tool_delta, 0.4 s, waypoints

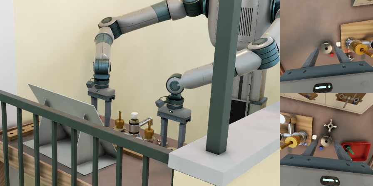R -151 645 1822, 0 100 0, -77 0 64, 69. L 155 645 1563, 0 100 0, -77 0 64, 69. Base. Camera 701, 1 26 96, 100 -4 0

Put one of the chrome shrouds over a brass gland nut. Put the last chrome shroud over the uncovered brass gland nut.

R500500526500500500500 L500500526500500500500 B500500500
